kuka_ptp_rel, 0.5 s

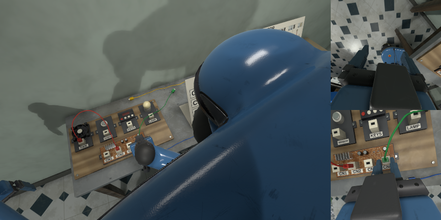R joints -26 -28 131 -27 -81 50, 354 -190 62, 51 -24 -82, -42 -91 0, 25. L joints 9 19 95 0 -114 -9, 530 287 91, 0 0 -100, 0 -100 0, 94. Torso joints 686. Base. Head -49 58. Camera 76 -52 798, 35 -40 -84, -75 -66 0

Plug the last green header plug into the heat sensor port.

R: PTP_REL {A1 -0.79, A2 -0.37, A3 1.22, A4 -0.24, A5 -1.09, A6 0.31}
L: PTP_REL {A1 0.02, A2 -0.04, A3 0.06, A4 0.01, A5 0.00, A6 -0.02}
